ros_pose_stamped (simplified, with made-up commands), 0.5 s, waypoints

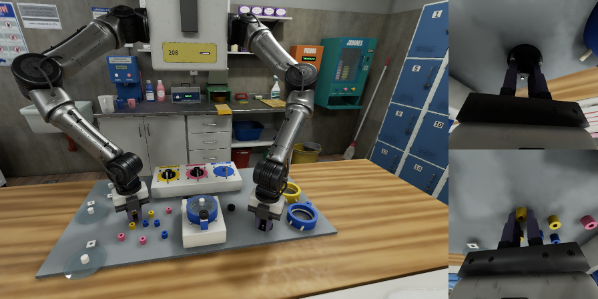R 443 -212 28, 0 0 -100, -34 94 0, 15. L 547 183 32, 0 0 -100, 59 81 0, 21. Base. Camera 1000 -37 504, -89 18 -42, 19 98 2
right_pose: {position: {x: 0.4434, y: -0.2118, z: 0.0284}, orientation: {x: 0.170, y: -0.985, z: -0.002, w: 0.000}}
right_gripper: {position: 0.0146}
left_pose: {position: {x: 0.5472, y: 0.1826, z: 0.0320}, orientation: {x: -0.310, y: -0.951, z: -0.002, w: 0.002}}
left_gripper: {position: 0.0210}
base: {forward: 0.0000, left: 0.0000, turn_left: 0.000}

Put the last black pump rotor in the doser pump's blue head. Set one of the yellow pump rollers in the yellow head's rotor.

right_pose: {position: {x: 0.4440, y: -0.2117, z: 0.0285}, orientation: {x: 0.170, y: -0.985, z: -0.002, w: 0.000}}
right_gripper: {position: 0.0000}
left_pose: {position: {x: 0.4833, y: 0.1612, z: 0.1018}, orientation: {x: -0.411, y: -0.911, z: -0.003, w: -0.001}}
left_gripper: {position: 0.0000}
base: {forward: 0.0000, left: 0.0001, turn_left: 0.000}
